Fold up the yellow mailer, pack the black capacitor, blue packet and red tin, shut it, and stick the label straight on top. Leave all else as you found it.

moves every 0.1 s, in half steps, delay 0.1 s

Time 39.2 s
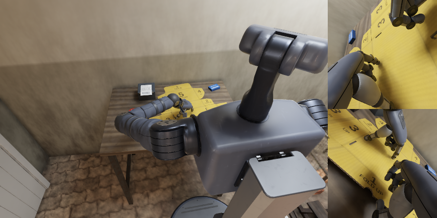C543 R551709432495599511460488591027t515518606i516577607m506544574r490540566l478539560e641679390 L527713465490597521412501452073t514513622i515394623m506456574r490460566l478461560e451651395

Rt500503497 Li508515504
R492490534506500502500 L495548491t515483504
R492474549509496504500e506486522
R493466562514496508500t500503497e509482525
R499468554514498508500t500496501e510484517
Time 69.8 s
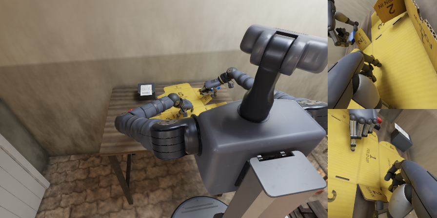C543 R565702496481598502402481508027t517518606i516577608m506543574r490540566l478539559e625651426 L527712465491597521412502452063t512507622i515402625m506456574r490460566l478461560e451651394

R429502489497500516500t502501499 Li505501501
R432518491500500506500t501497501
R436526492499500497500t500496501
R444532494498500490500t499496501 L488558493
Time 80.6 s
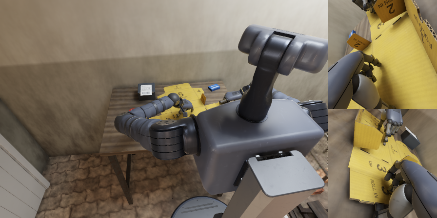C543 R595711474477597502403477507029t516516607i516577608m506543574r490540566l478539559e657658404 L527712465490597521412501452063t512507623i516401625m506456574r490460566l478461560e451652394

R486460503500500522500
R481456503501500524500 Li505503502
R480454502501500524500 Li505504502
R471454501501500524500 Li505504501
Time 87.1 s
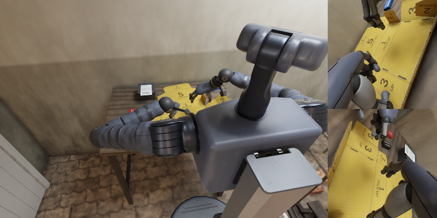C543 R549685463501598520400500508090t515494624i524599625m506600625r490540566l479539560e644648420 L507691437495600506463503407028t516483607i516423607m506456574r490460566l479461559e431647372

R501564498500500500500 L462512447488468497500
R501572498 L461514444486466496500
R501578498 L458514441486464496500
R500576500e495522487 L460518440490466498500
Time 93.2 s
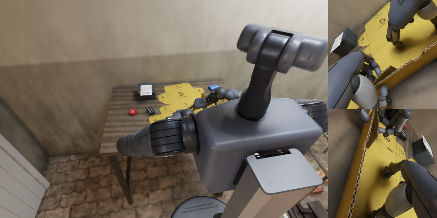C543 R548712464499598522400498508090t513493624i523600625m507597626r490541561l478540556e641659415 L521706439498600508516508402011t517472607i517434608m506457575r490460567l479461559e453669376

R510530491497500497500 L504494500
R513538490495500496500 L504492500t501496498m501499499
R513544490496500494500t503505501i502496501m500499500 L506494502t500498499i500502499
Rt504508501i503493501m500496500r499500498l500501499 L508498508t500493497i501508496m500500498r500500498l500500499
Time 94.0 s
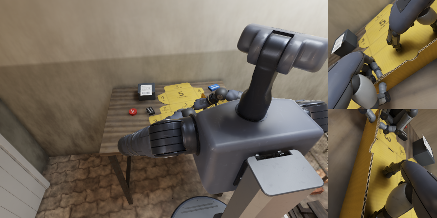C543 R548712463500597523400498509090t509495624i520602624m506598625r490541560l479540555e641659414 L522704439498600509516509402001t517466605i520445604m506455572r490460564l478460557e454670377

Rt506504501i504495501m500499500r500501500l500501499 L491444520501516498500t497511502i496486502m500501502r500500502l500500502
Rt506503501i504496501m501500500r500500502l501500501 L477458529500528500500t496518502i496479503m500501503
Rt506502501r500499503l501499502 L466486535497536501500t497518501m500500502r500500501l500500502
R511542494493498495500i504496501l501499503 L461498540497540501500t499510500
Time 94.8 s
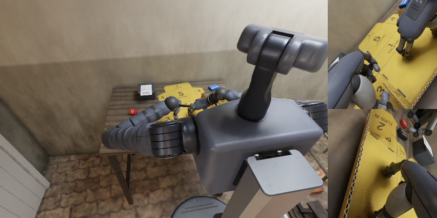C543 R548712463500597522400498509090t509495624i520602624m506598625r490540563l479540557e641659414 L512695450502600508473509404029t516484607i516423607m506456574r490460566l479461560e437652377

L464498539498538499500
Rm500501500l500500501 L464500539500538500500
L464500539500540500500
L464500539497540501500
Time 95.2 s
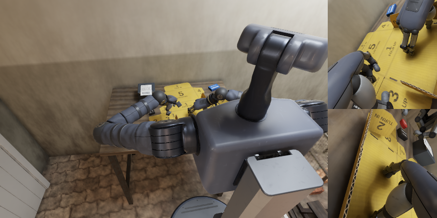C543 R548712463500597522400498509090t509495624i520602624m506598625r490541564l479540558e641659414 L505694457504600507450508414029t516484607i516423607m506456574r490460566l479461560e433646377

L464498539497540501500
L466500540500540500500
L466502540500540500500
L466504540500540500500
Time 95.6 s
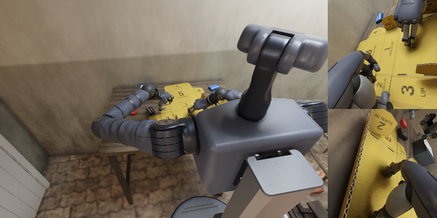C543 R548712463500597522400498509090t509495624i520602624m506598625r490541564l478540558e641659414 L496694465505600505425507434029t516484607i516423607m506456574r490460566l479461560e434641382

L468518539500540500500
L476546537500536500500
L488570529498528499500
L499584517
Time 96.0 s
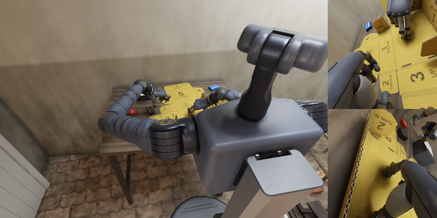C543 R548712463500597522400498509090t509495624i520602624m506598625r490541564l478540558e641659414 L490699472507600503410508457029t516484607i516423607m506456574r490460566l479461560e442645390

L505572509499504502500
L503540503
hold
L500504504
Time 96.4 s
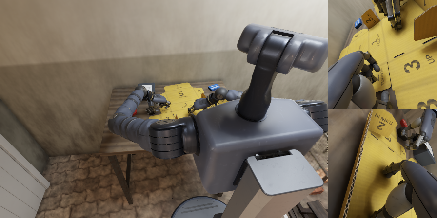C543 R548712463500598522400498509090t509495624i520602624m506598625r490541564l478540558e641659414 L491710473507600503409507460029t516484607i516423607m506456574r490460566l479461560e445649391

hold
L501504509500494500500
L499504517500480500500
L500506526500468500500
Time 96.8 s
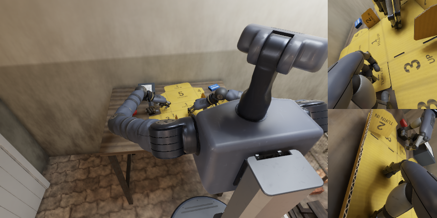C543 R548712463500598522400498509090t509495624i520602624m506598625r490541564l478540558e641659414 L491710473507600503409507459029t516484607i516423607m506456574r490460566l479461560e445649391

L501506529500464500500e493492497
L499504528500464500500
L499504528500464500500
L501510524500470500500
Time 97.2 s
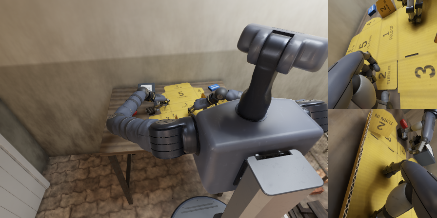C543 R548712463500598522400498509090t509495624i520602624m506598625r490541564l478540558e641659414 L490711478506600505422507438029t516484607i516423607m506456574r490460566l479461560e444648390

L501522518500478500500
L501530513500488500500
L503532508
L506526507
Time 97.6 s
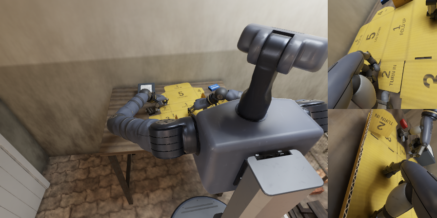C543 R548712463500598522400498509090t509495624i520602624m506598625r490541564l478540558e641659414 L491714481505600506434508426029t516484607i516423607m506456574r490460566l479461560e445649390

L510516507
L512508507
L517510507
L517510507498500499500t501499500
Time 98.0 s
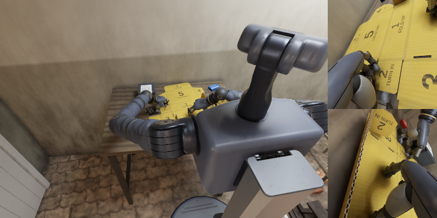C543 R548712463500597522400498509090t509495624i519602624m505598625r490541564l478540558e641659414 L491716481504600506434507425030t515485607i516423607m506456574r490460566l479461560e446650391

R513542495 L517510507
L516508509t503497499
L514502508t504497499
L514496508
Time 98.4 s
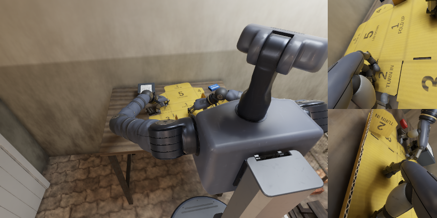C543 R548712463500597522400498509090t509495624i519602624m505598625r490541564l478540558e641659414 L492716481504600505434507425031t513486607i516423607m506456574r490460566l479461560e447650391

L516490509t505496498
L517482507502500496500
L519474506504502495500t506495497
R509542495 L524468506508506492500
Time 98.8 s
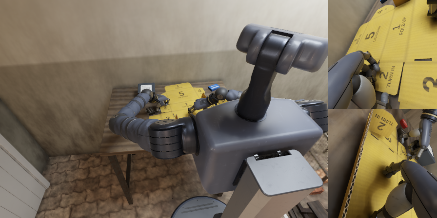C543 R548712463500598522400498509091t510494624i519602624m505598625r490541564l478540558e641659414 L492714482505600506434508425030t514485608i516423607m506456574r490460566l479461560e446649391

L532460507509514489500
L543460507510524487500t506496498
L550468506510530487500t506497498
L556478506508532486500
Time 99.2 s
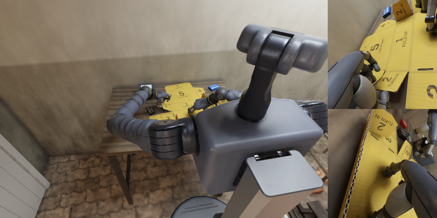C543 R548712463500597522400498509091t510494624i519601624m506599625r490541564l478540558e641659414 L496705482512599512427517433028t516482606i516423607m506456574r490460566l479461560e445649390

L562488509508530486500e527512518
L565498510507522488500t503503500
L568512514502510496500t502504501
L565528516497502503500t501506502
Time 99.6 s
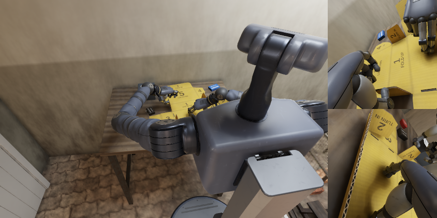C543 R548712463500598522400498509091t510494624i519602624m506599625r490541564l478540558e641659414 L510699483523596515417528451025t520479605i516423607m506456574r490460566l479461560e452651395

L559534520494500508500
R511542494 L546544515493500512500t498504501
L532550511493500512500t498502500
L519548510493500510500t497502500
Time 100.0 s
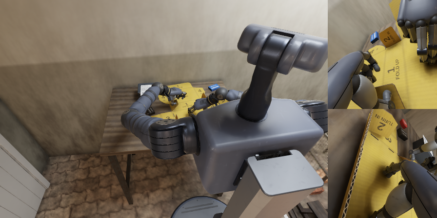C543 R548712463500598522400498509091t510494624i519602624m506599625r490541564l478540558e641659414 L521707486517598510416520450030t519484607i516423607m506456574r490460566l479461560e461652401

L510542508495500507500
L504532506498500506500
L500520504t499500499
L496494505t499500499
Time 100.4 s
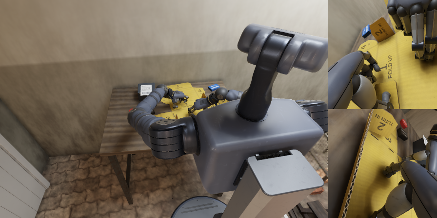C543 R548712463500598522400498509091t510494624i519602624m506599625r490541564l478540558e641659414 L522714486512599508415514450030t517485607i516423607m506456574r490460566l479461560e465653403

L486464503e470478498
L471434496t499500499e448464493
L458418487
L444430472498500499500t500499500
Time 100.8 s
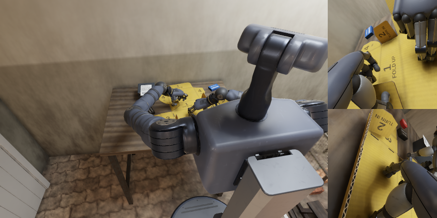C543 R548712463500598522400498509091t510494624i519602624m506599625r490541564l478540558e641659414 L518704485512599508415514450029t515484607i516423607m506456574r490460566l479461560e456647401

L433458454t501500500
L422484439
L418496433
L418498433e430484425
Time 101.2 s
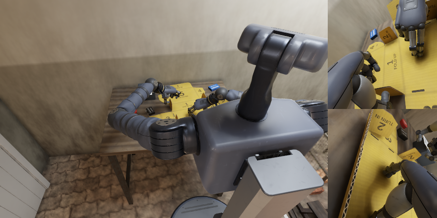C543 R548712463500598522400498509091t510494624i519602624m506599625r490541564l478540558e641659414 L504695473512599508415514450029t516483607i516423607m506456574r490460566l479461560e439644388

L420498434e436478425
L420498434
L420500434
L427516441497500501500
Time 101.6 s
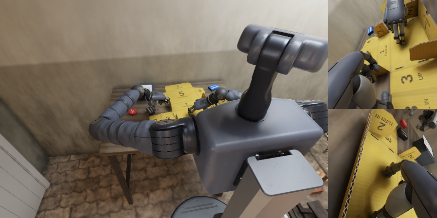C543 R548712463500598522400498509091t510494624i519602624m506599625r490541564l478540558e641659414 L489694460512599508415514450029t516484607i516423607m506456574r490460566l479461560e429640375

L443550454496500505500
L465576474492500508500
L484586491492500508500
L497570503495500507500
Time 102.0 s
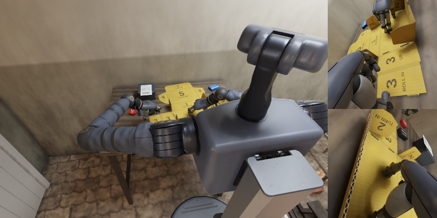C543 R548712463500598522400498509091t510494624i519602624m506599625r490541564l478540558e641659414 L476702449509599506415511449029t516484607i516423607m506456574r490460566l479461560e424640365

L502538505
hold
hold
hold
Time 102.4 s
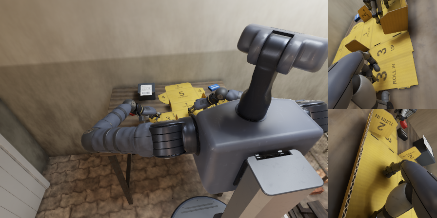C543 R548712463500598522400498509091t510494624i519602624m506599625r490541564l478540558e641659414 L476711448506600504414507449029t516484607i516423607m506456574r490460566l479461560e426643366

L500504506
L501508507
R509544495 L503516508500502500500
R509546495 L505522509
L506526511497502501500e508506512
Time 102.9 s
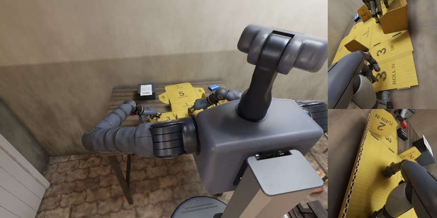C543 R548712463500598522400498509091t510494624i519601624m506599625r490541564l478540558e641659414 L476713449506600504414508450029t516484607i516423607m506456574r490460566l479461560e427644367

R511548494 L506526511
L508522512
L510518508500500500500
L512510507
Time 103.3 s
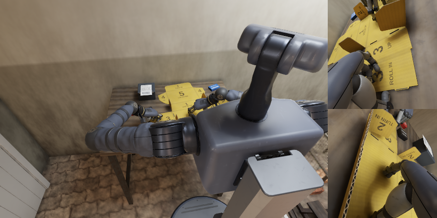C543 R548712463500597522400498509091t510494624i519601624m506599625r490541564l478540558e641659414 L478717450506600503414507450029t516484607i516423607m506456574r490460566l479461560e429646369

L515508506
L518508508
L518510508
L517510507
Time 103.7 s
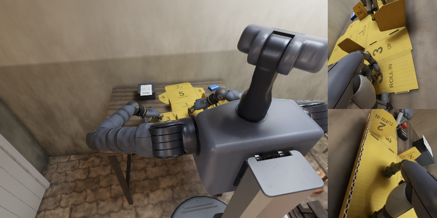C543 R548712462500597523400498509091t509494624i519601624m506599625r490541564l478540558e641659414 L479716450505600504414506450031t515486607i516423607m506456574r490460566l479461560e429646369

L516508509t502497499
L516502509t502496499
L517496507
L518488508500500496500t502495498
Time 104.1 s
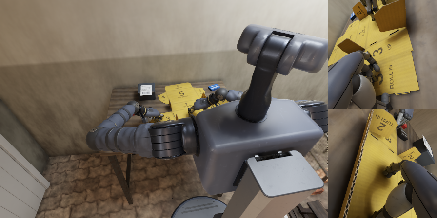C543 R548712462500597522400498509092t509493624i519601624m506599625r490541564l478540558e641659414 L479716450505600504413506450032t514486608i516423607m506456574r490460566l479461560e429646369

L520478509502500494500t503494497
L524468510504500491500
R510548496 L528464510505500487500t504493496
L535462510507500483500t504492495
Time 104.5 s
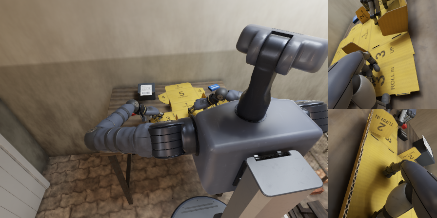C543 R548712462500597523400498509092t509493624i519601624m506599625r490541564l478540558e641659414 L480712450507600505413509451032t515487609i516423607m506456574r490460566l479461560e428645368

L537464511508500482500
L528470510507500483500t503492495
R512548497 L513490505503500488500
R510548496 L486514503501500492500t502498498
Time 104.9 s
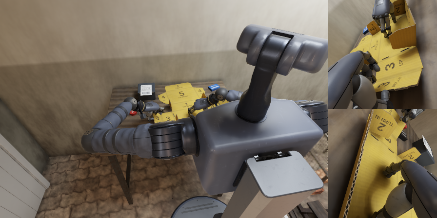C543 R548712462500597523400497509092t509493624i519601624m506599625r490541564l478540558e641659414 L483703451518598511415521452025t517480605i516423607m506456574r490460566l479461560e427644366

L468534499t501501500
L464548498501498498500t500504501e501510487
L472544499t498506502e501508492
L484526502t498505502
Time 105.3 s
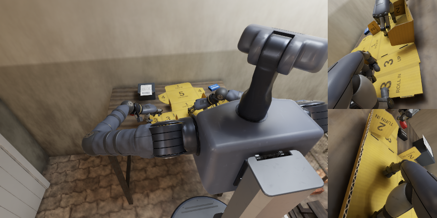C543 R548712462500597522400498509092t509494624i519601624m506599625r490541564l478540558e641659414 L478709450521597512416524452025t518479605i516423607m506456574r490460566l479461560e427646363

hold
L500504506t499502501
hold
hold
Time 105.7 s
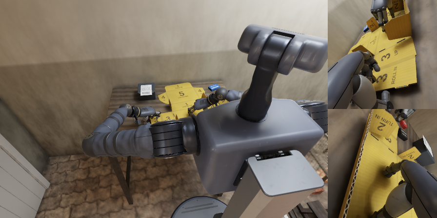C543 R548712462500597522400498509092t509493624i519601624m506599625r490541564l478540558e641659414 L477710449521597512416524452029t516484607i516423607m506456574r490460566l479461560e427646363

hold
L502504505
hold
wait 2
L500522506496500505500
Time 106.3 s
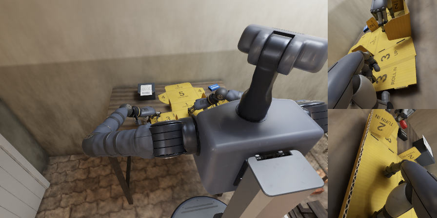C543 R548712462500597522400498509092t509493624i519601624m506599625r490541564l478540558e641659414 L477710449521597512416524452029t516484607i516423607m506456574r490460566l479461560e427646362

L503534508494500508500
L514528513
L521514513
L519498510501500498500
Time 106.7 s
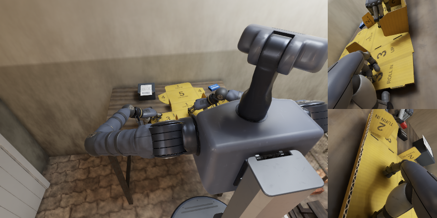C543 R548712462500597522400498509092t509493624i519601624m506599625r490541564l478540558e641659414 L480715450517598510415520451029t516484607i516423607m506456574r490460566l479461560e429648365

L514482508502500494500
L510470508504500491500
L508466506505500487500
L508460506509500484500
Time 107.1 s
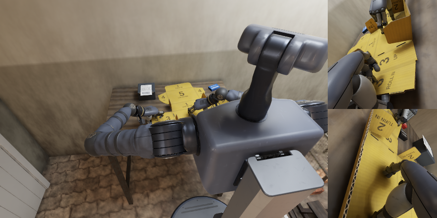C543 R548712462500597522400498509092t509493624i519601624m506599625r490541564l478540558e641659414 L482710450522597513416525452029t516484607i516423607m506456574r490460566l479461560e428648364

L514456508511500479500
L518454510512500477500t500499499e495500485
L522452509512500477500
L528450512511500479500
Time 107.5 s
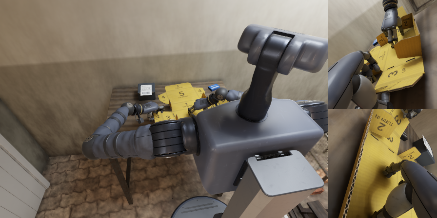C543 R548712462500597522400498509092t509493624i519601624m506599625r490541564l478540558e641659414 L486699451536591521421542455029t516484607i516423607m506456574r490460566l479461560e427648361

L536452513511500479500
L544456514510500481500
L550460515508500482500
L556466517507500483500
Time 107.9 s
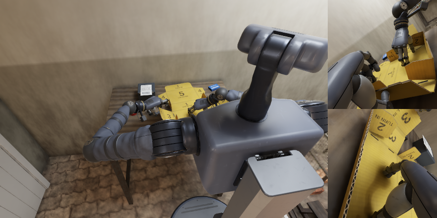C543 R548712462500597522400498509092t509493624i519601624m506599625r490541564l478540558e641659414 L494688453549583529428556459029t516483607i516423607m506456574r490460566l479461560e428650359

L561472519506500485500
L566480519505500487500t500501500e519520521
L569488521507500490500e520518524
L567498522
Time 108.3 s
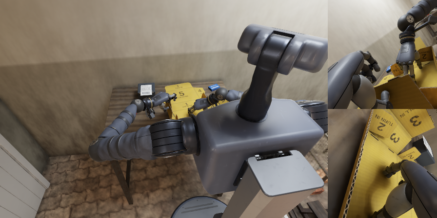C543 R548712462500597522400498509092t509493624i519601624m506599625r490541564l478540558e641659414 L510681456557575533435566463029t516483607i516423607m506456574r490460566l479461560e432655363

L560502523500500500500
L528498531495504511500
L491492542493506523500
L470488550491506531500
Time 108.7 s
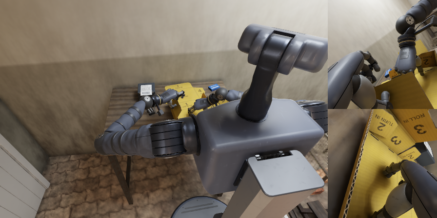C543 R548712462500597522400498509092t509493624i519601624m506599625r490541564l478540558e641659414 L516680461552580530429560463029t516484607i516423607m506456574r490460566l479461560e434652372

L468490550489506532500
L470488550489506532500
L470488550491506531500e508446553
L473488549491506531500e513450551
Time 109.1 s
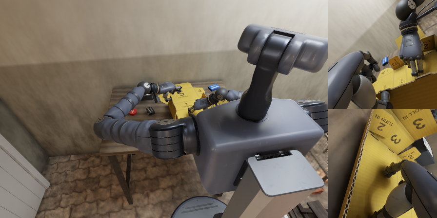C543 R548712462500597522400498509092t509493624i519601624m506599625r490541564l478540558e641659414 L510677468536590523417542463029t516484607i516423607m506456574r490460566l479461560e434643381

L474490546490504528500
L482496532494502519500
hold
hold
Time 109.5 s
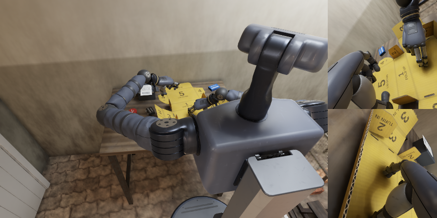C543 R548712462500597522400498509092t509493624i519601624m506599625r490541564l478540558e641659414 L505675475520596518410526464029t516484607i516423607m506456574r490460566l479461560e437635391

hold
hold
Lt501502504i500497506m499500505
Lt503509512i501488514m499495523
Lt500518516i504479516m498472544
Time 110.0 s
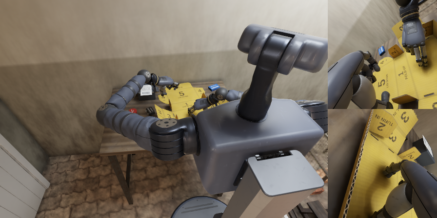C543 R548712462500597522400498509092t509493624i519601624m506599625r490541564l478540558e641659414 L505675475521596518410526464030t516484608i516422609m506457575r490460566l479461560e437635390

Lt497524512i506478510m499448543
Lt499518505i506486503m500446527
Lt499510500i504494500m503466507
Lt500504499m502483500
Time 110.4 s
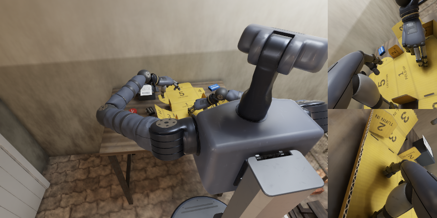C543 R548712462500597522400498509092t509493624i519601624m506599625r490541564l478540558e641659414 L505675475521596518410526464096t516510624i522395625m505404626r490460566l479461560e437635390

hold
L499506508t499495501i501505501m500504500
L500512511497502503500t500488502i500512501m500511500
L500518515494504504500t500488501i500510500m500511500
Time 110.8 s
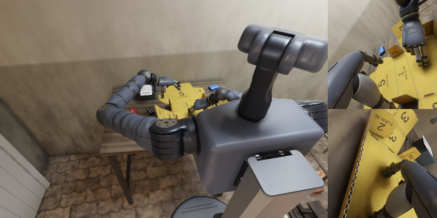C543 R548712462500597522400498509092t509493624i519601624m506599625r490541564l478540558e641659414 L505676475520596518410526464095t515509624i524400626m506398626r490460566l479461560e438635391

L499522519493504506500t500488500i500506499m500511500
L499526519492502508500t500490500i500507499m500512500
L499528519493502510500t500489500i500510500m500512500
L498530521493504510500t500488500i500511500m500512500
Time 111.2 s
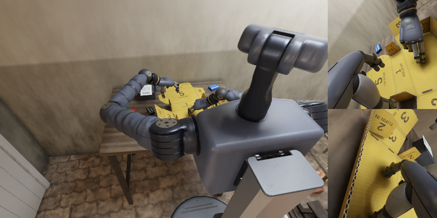C543 R548712462500597522400498509092t509493624i519601624m506599625r490541564l478540558e641659414 L505679477517598514409521465070t515495625i523409626m506411626r490460566l479461560e440635394

L497530523492504510500i500509500m500505500
L498530521492504510500t500498500i500504500m500504500
L500528522492504510500t500502500i500501500m500501500
L500530520492504510500t500496499i500503499m500505499l500500499
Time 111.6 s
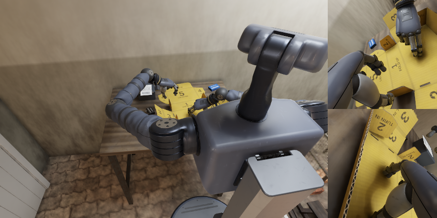C543 R548712462500597522400498509092t509493624i519601624m506599625r490541564l478540558e641659414 L504685480509599508406511467049t515485625i523421626m506421626r490460566l479461560e447635400

L499530519492504510500t500498500i500501500m500501500l500501500
L499532519494504508500t500495499i500504499m500503499l500500499
L499530519495504507500t499500500i501500500m500499500l501500500
L497530516495502507500t499500500m500501500
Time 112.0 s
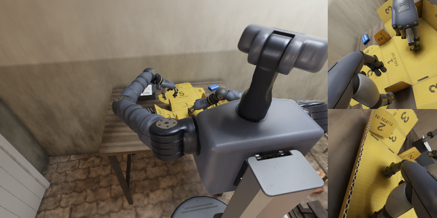C543 R548712462500597522400498509092t509493624i519601624m506599625r490541564l478540558e641659414 L504690482504600503405505469044t515483624i523423625m506424625r490460566l478461559e451635404

L499528513i500500501m500500501
L500526511497500503500t500499500i499500500
L499526508t501494500i499503500m500502500
L499524508t500498500i500502500m500501500
